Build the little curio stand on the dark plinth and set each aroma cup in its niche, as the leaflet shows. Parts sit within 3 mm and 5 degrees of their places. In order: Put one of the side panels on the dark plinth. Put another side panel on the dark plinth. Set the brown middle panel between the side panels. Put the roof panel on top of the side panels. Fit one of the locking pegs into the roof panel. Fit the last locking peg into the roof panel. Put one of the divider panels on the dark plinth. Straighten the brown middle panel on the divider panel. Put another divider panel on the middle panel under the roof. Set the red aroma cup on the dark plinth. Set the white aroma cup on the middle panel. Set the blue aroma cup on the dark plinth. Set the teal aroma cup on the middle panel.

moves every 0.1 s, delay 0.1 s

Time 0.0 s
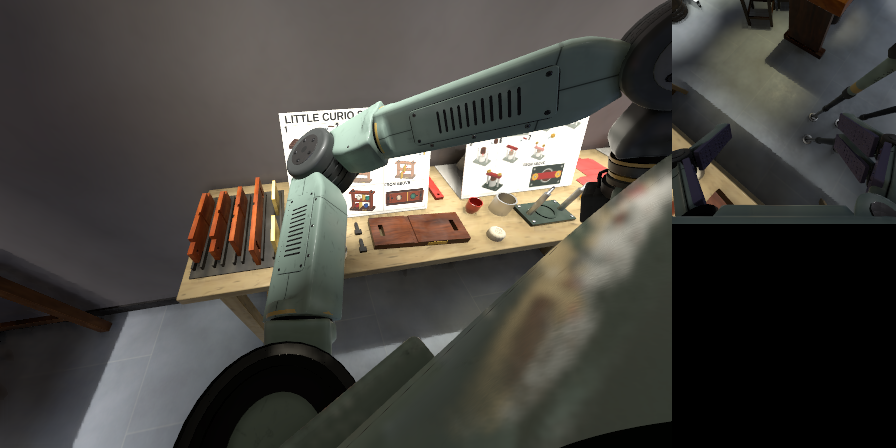C550 R588562278539584463430501429120e495558335

hold
B499498499
B497495497
B493489495
B489483492
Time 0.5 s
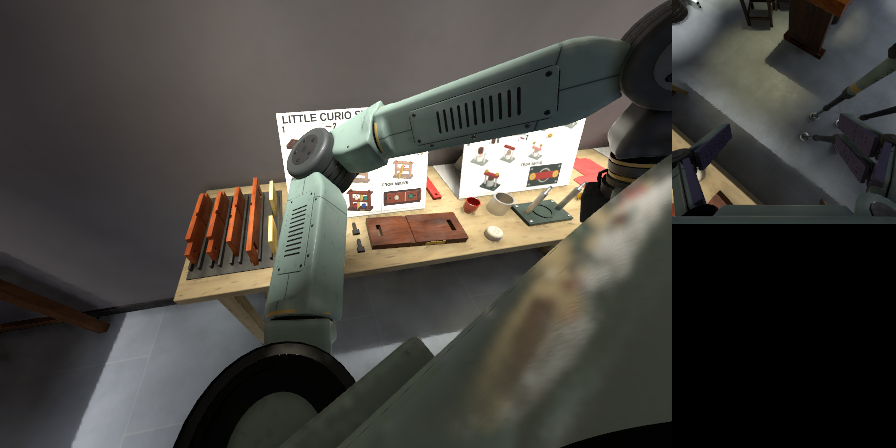C550 R588562278539584464430502428120e495558335

B486478489
B483474486
B480470484
B478466483
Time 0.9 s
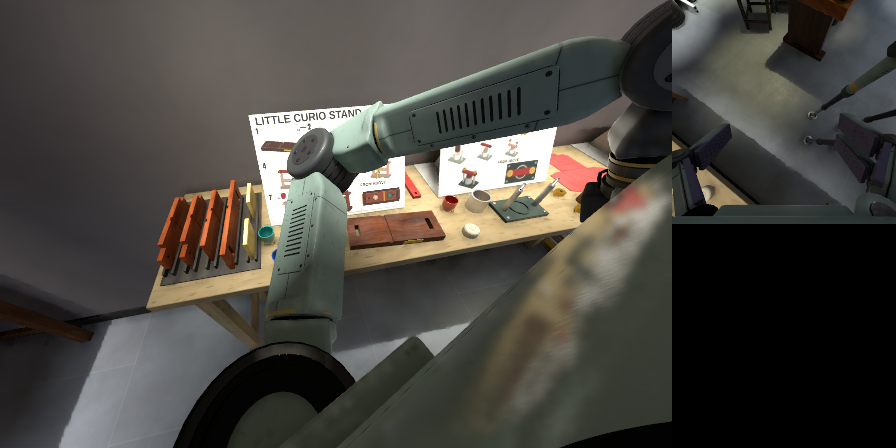C550 R588562278539584463430502428120e495558335

B476463481
B475461480
B474460479
B473458479
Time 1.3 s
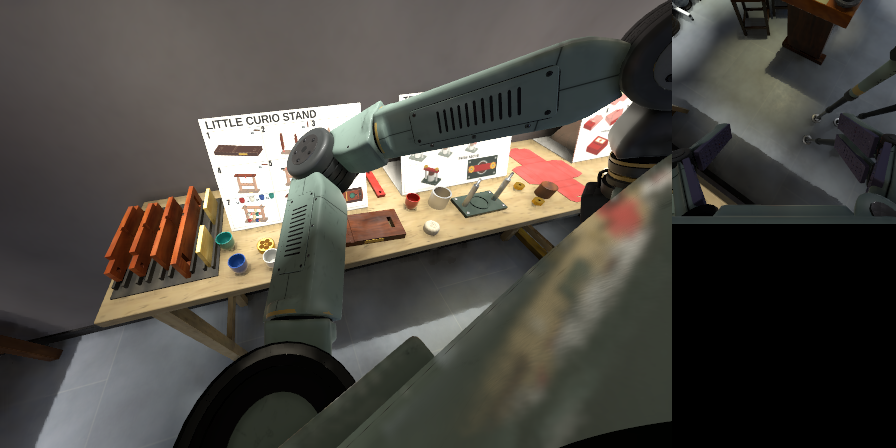C550 R588562278539584463430502428120e495558335

B473458479
B473459479
B474461480
B476463481
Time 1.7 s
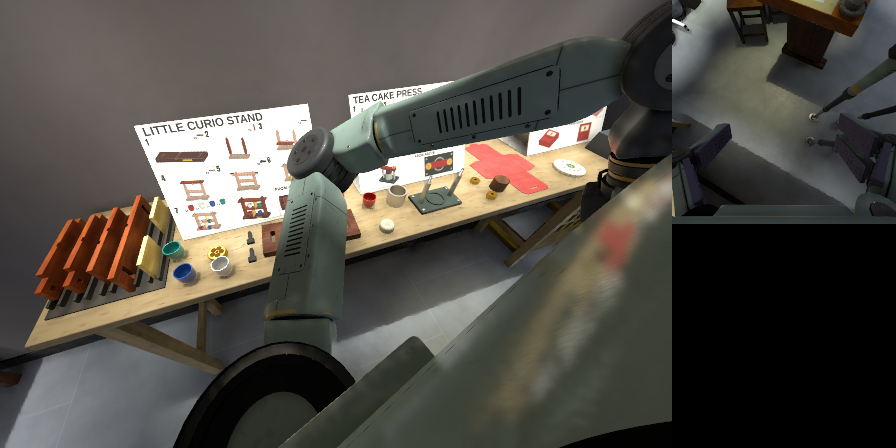C550 R588562278539585463430501429120e495558335

B478465482
B480469484
B483473486
B485477488
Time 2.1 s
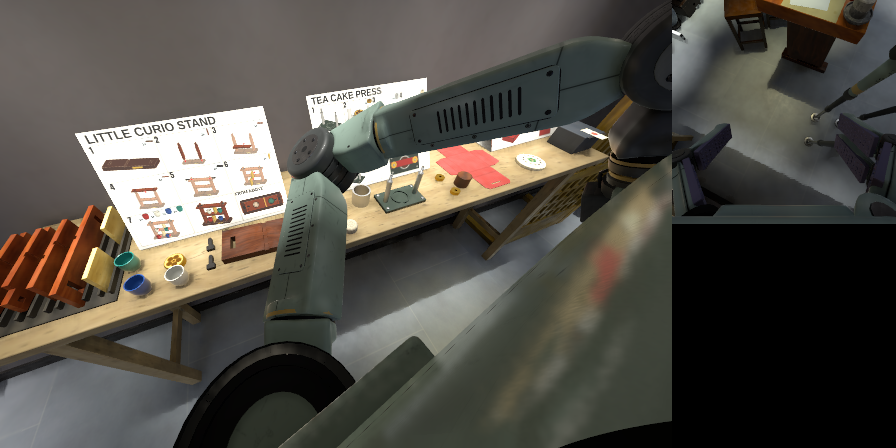C550 R588562278539585464430501429120e495558335

B489482491
B492488494
B495493496
hold
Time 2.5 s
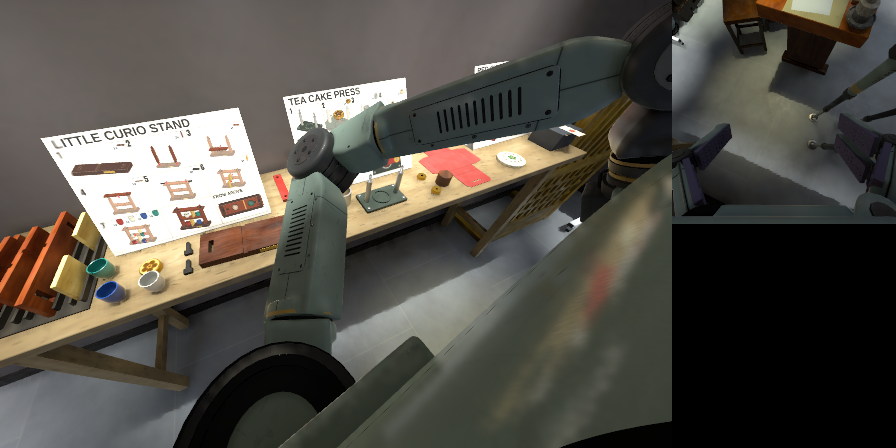C550 R588562278539585463430501429120e495558335

hold
hold
hold
hold
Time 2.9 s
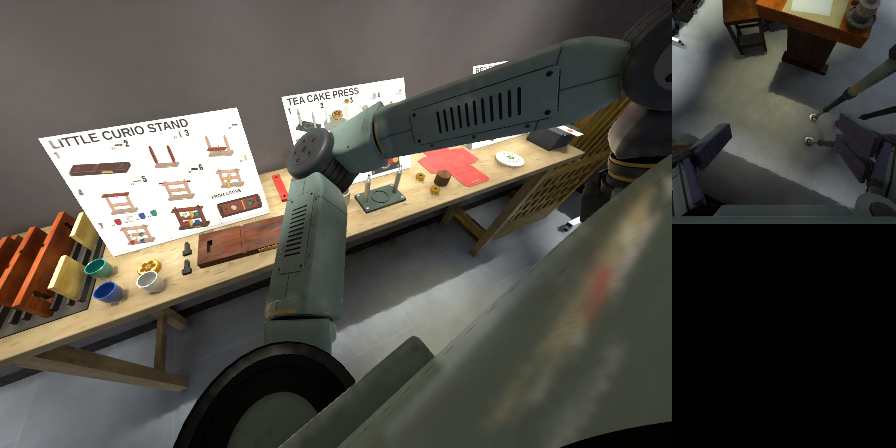C550 R588562278539584463430501428120e495558335

R500499500
R500495500e500495500
R500490500e500490500
R500490500e500490500
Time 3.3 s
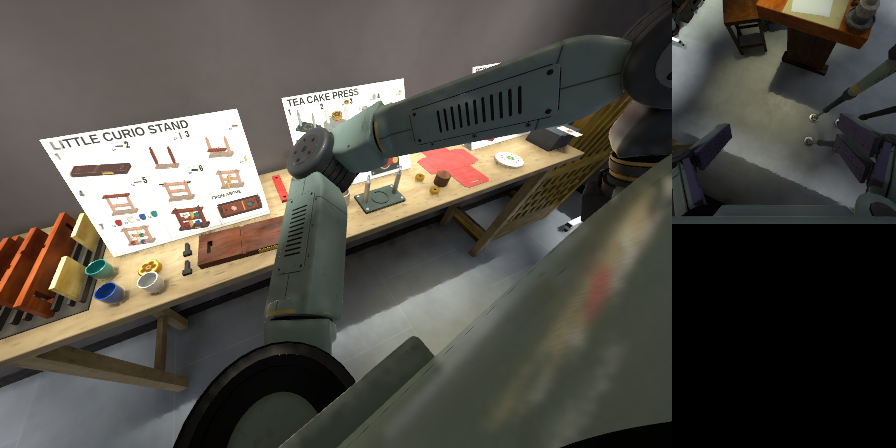C550 R588561278539584463430501428120e495558335

hold
hold
hold
hold
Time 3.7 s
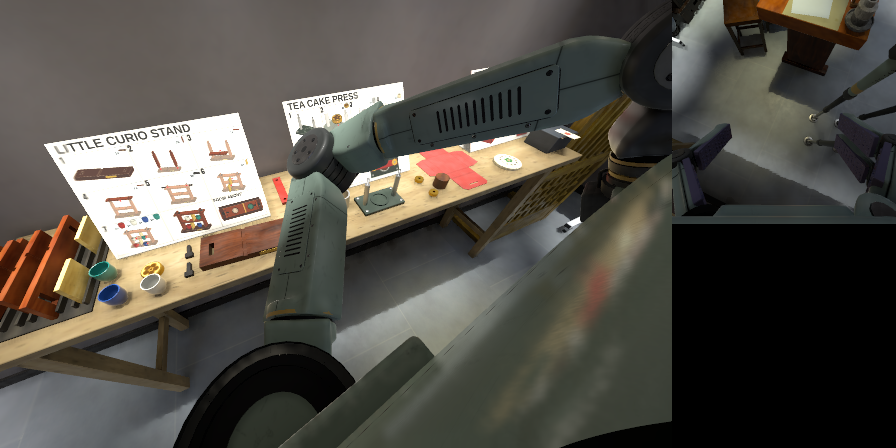C550 R588561278539584463430501428120e495558335

R489498504501497498460
R476497510501494495460
R463496516502491493460
R456495519502489492460
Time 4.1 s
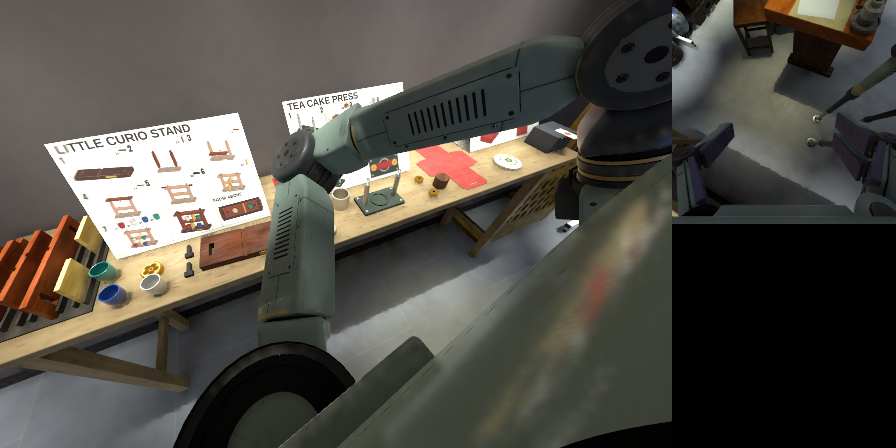C550 R578560282547582469436507423109e482560335

R451494521502488491460
R449494521502488491460e441528488
R449495521503488491460
R451496520503488492460
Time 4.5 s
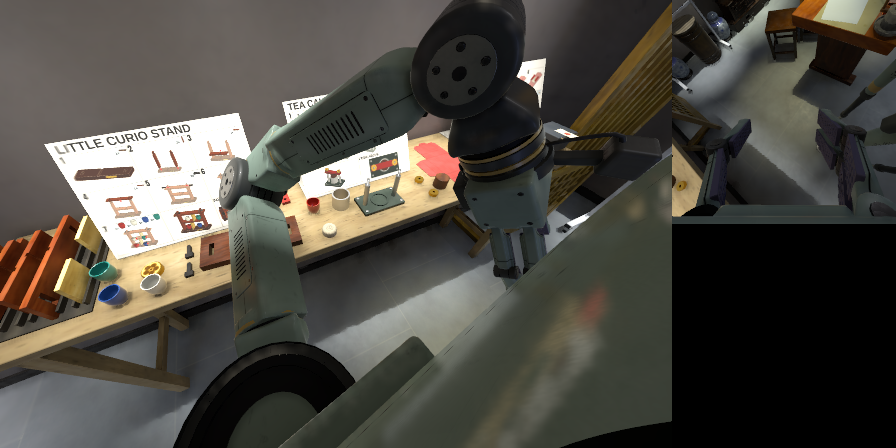C550 R557558291564575482454518413073e456572329

R448497520502488492460
R448497519502488493467
R448498518503487494500
R448499517503487494500e464533466
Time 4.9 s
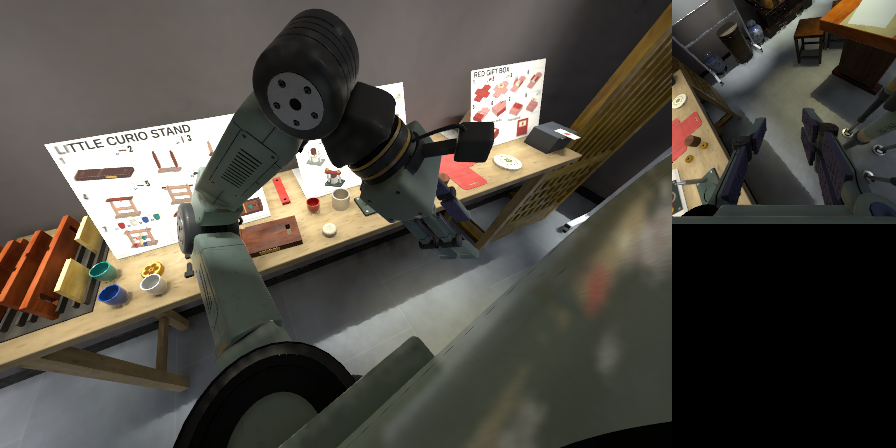C550 R534557299574567498474527407036e435586316

R447499516503487494500e471534466
R448500516503487495500
R447501515503487495500
R446502514502487495500
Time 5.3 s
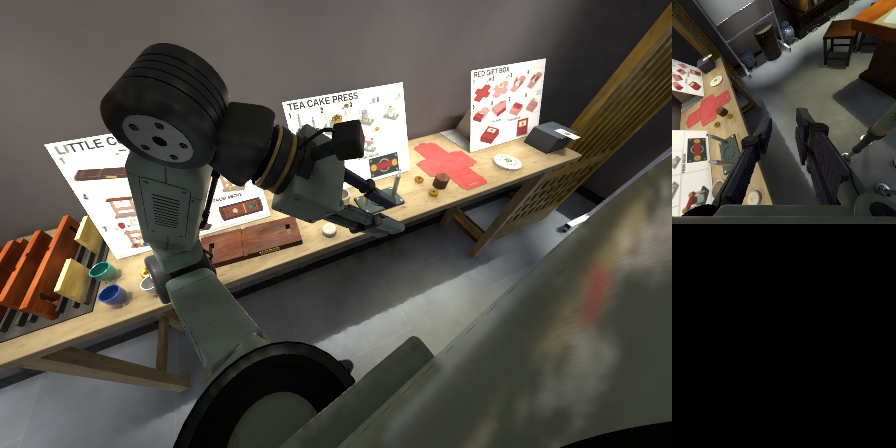C550 R512557306579559517496533406031e423601301

R445502513502486496500e476524452
R446503512502486496500e475518444
R445503511503486496500e481519445
R445504510502486497500e487517450
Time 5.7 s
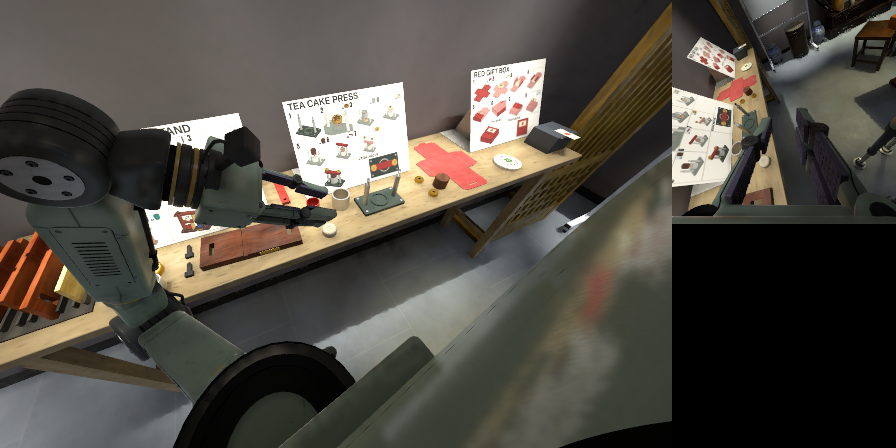C550 R488558311578552535518536408031e414612279

R445505509502486497500e490515449
R445506507502486497500e493513448
R445507505502486497500e497513455
R445507504502485497500e500511456
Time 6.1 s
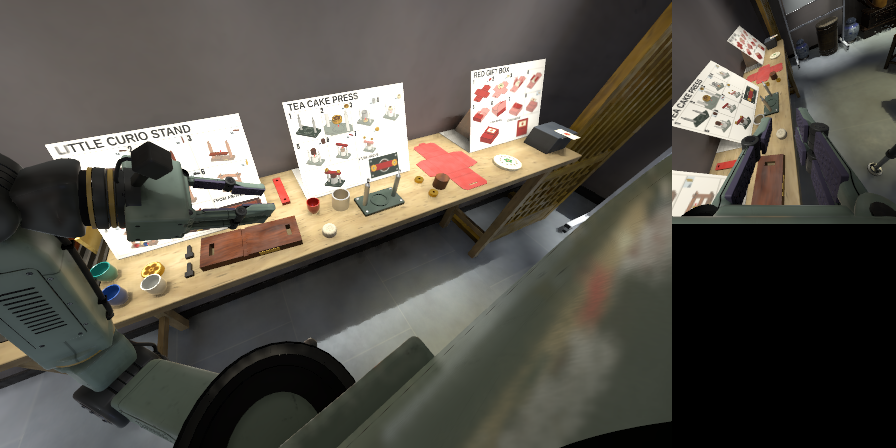C550 R463561315571547552538537415031e411618257

R446508504501485497500e502510464
R446508502501486497500e505510472
R446509501501486497500e505507469
R445510499501485497500e505506471
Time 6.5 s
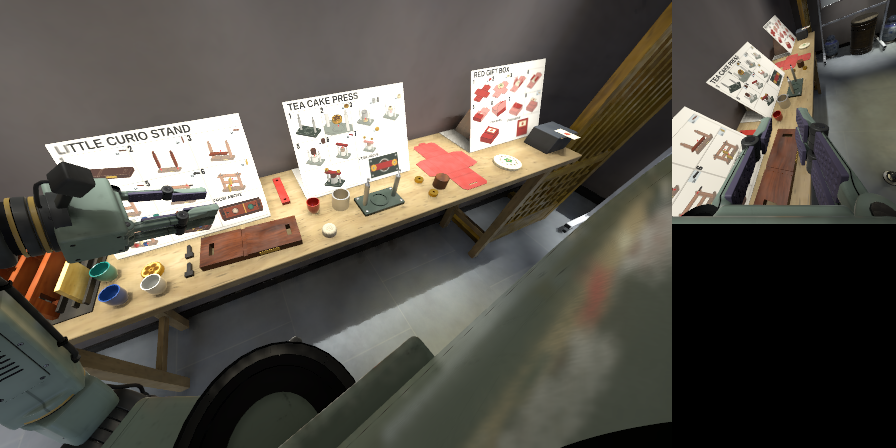C550 R439564316561542567557536426031e413623242

R446510497501485497500e506507480
R445511497501485497500
R445512496500486497500
R446512495500486497500
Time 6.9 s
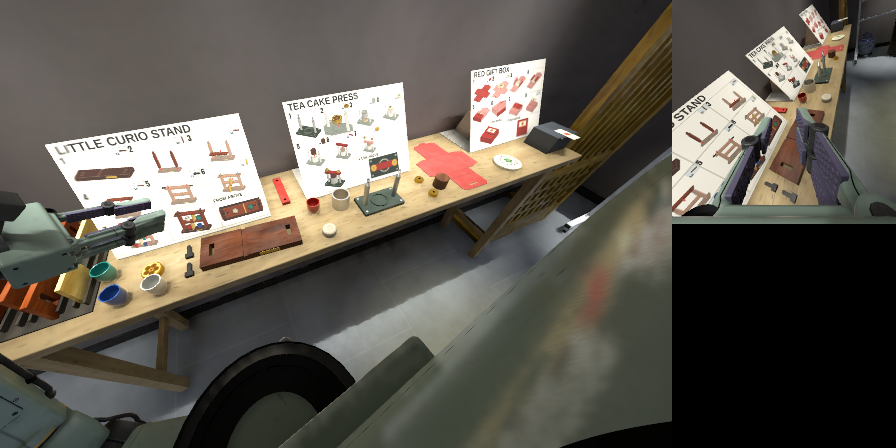C550 R416569314547538579573533440031e416626235

R446513494500485497500
R448514492500485497500
R448515491500485497500
R447515489500485497500
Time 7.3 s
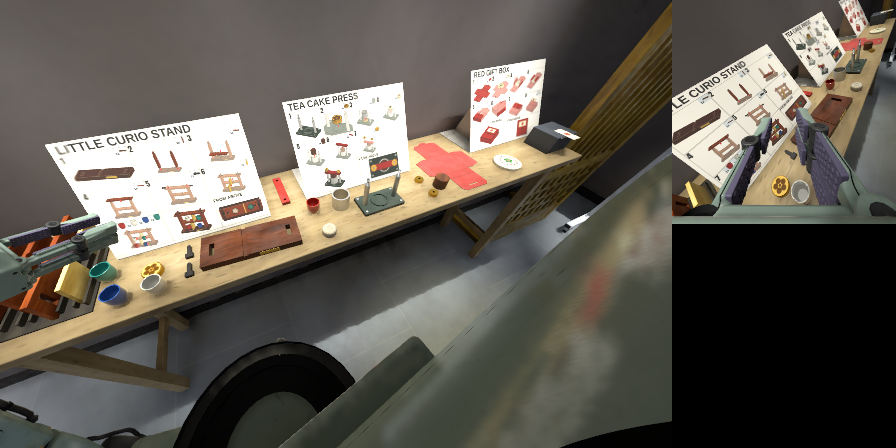C550 R392575311531536588586529458031e418628231

R449515488500485497500
R449516487500485496500
R448518486500485496500
R450518485500486496500
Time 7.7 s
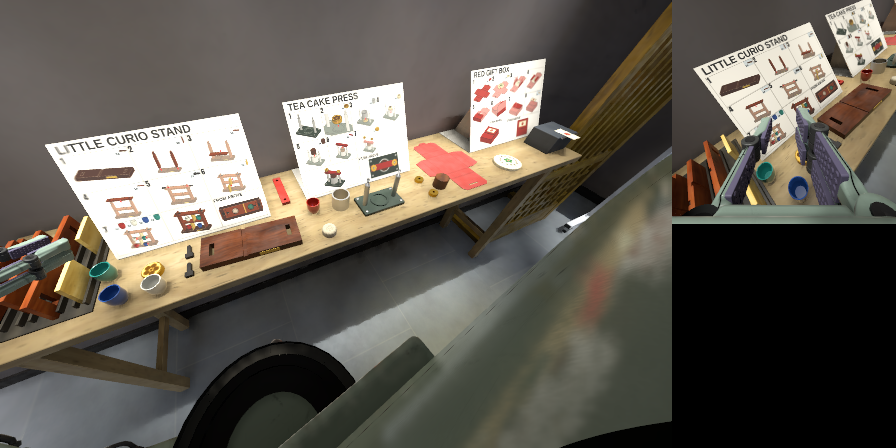C550 R370583305514534593594524477031e419628228

R451519484500485496500
R450519483500485496500
R451520482500485495500
R452521480500485495500
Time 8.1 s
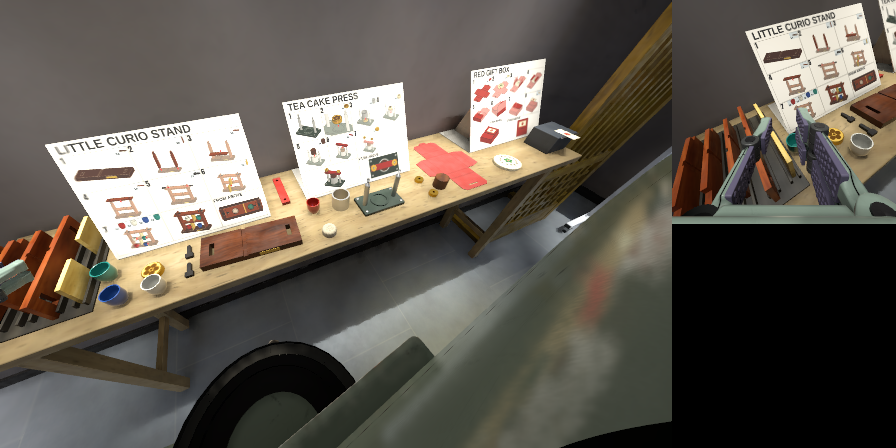C550 R348591297497534594599517497031e419627225

R454521479500485495500
R454522478501485495500
R454523478501485495500
R456523478501485495500
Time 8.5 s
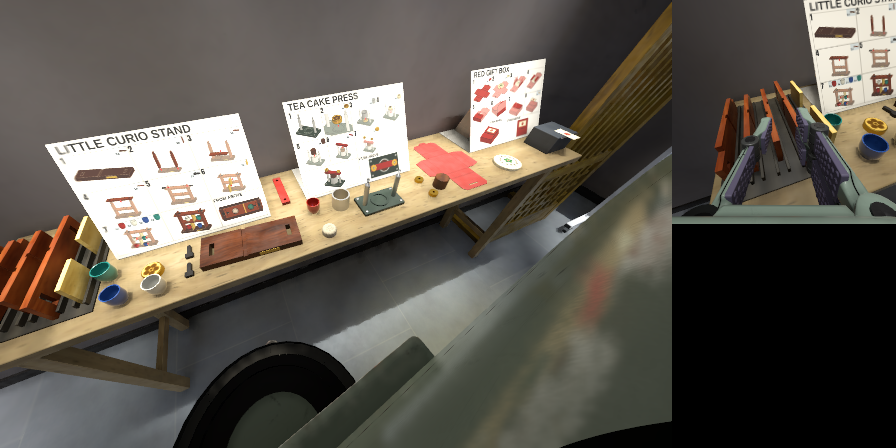C550 R328602287480534592598509518031e418626223

R457522477501485495500
R458522478501486495500
R465518487501489496500
R475514498501492498500
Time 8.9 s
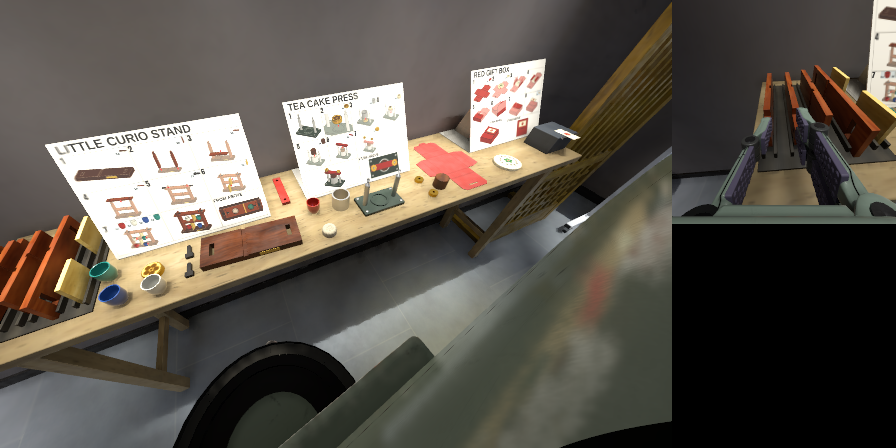C550 R311611278466535587593501536031e416622223

R484508506
R491504509500498500500
R497501506e499502507
R500500503500499500500
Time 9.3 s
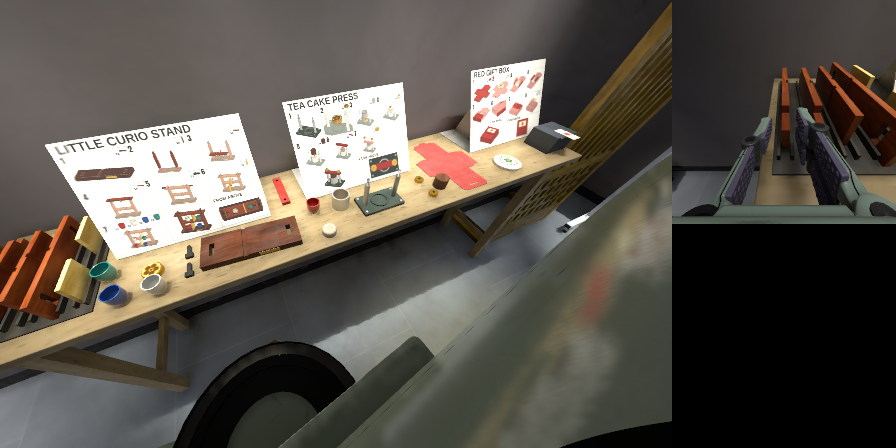C550 R306614280462534586592500540031e415621226

hold
hold
R500500500
hold
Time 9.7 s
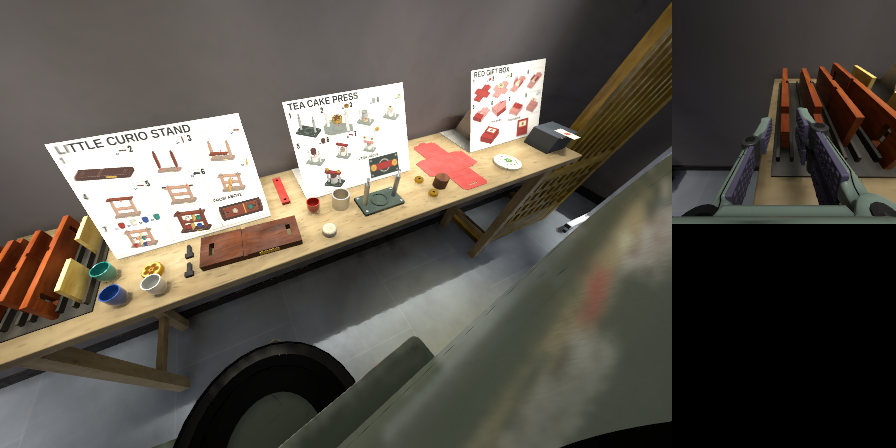C550 R306614281462534586591500540031e415622226

hold
R496503508
R493507517
R491510524
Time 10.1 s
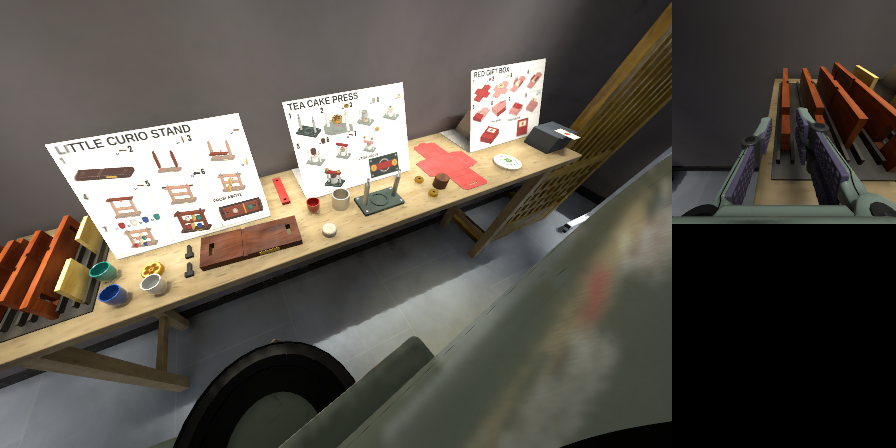C550 R305615284462534586592500540031e414621228

R490510525500500499500
R491509523
R493507518500500500500
R495506512
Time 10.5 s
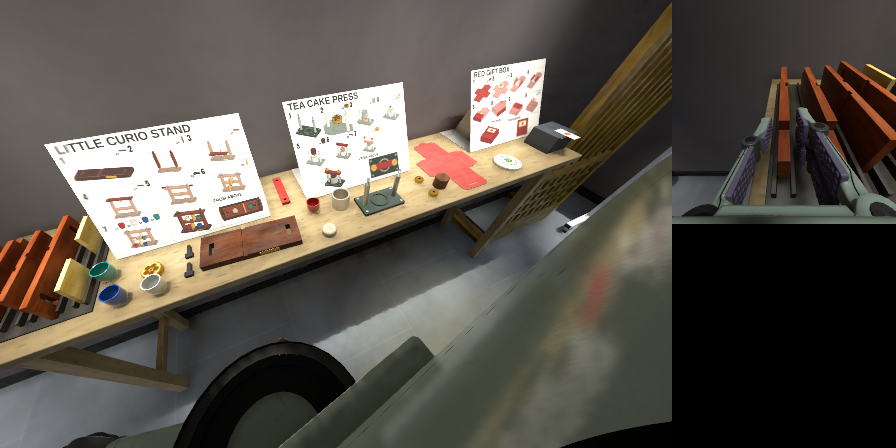C550 R301619294463535586592499540031e411618233

R496504509
hold
hold
hold
